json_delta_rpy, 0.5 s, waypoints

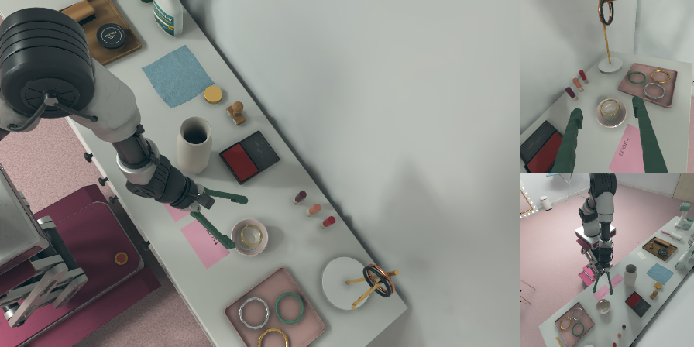R 533 -299 157, 49 -60 -64, -77 -63 0, 96. Camera 310 -402 1143, 32 16 -93, 80 -58 18

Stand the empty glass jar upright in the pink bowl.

{"done": true}
